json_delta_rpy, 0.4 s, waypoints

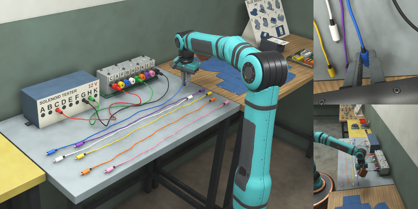R 545 -416 56, -1 -17 -99, 100 -7 0, 13. Camera -126 1131 865, 41 -77 -49, -86 -50 6

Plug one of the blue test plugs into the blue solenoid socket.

{"arm": {"position": {"x": 37.2, "y": 44.8, "z": 36.2}, "rotation": {"roll": -0.3, "pitch": -0.2, "yaw": 20.1}, "grip": 0.00}}
